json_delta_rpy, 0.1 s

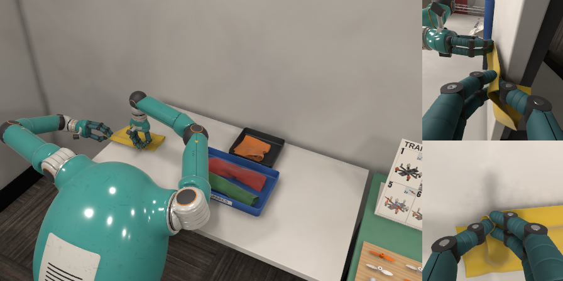R 476 191 27, 1 3 -100, 1 100 3, 0, tips 0 -7 145, 12 4 147, -12 3 146. L 473 361 20, 20 -98 -7, -6 6 -100, 0, tips 0 7 146, 12 -2 147, -12 -1 147. Base. Camera -632 -590 1163, 71 29 -64, 42 -91 5

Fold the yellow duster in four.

{"right": {"position": {"x": 1.0, "y": 0.5, "z": 3.6}}, "left": {"position": {"x": 1.3, "y": 1.2, "z": 5.0}, "rotation": {"roll": -0.6, "pitch": 0.7, "yaw": 0.0}}}
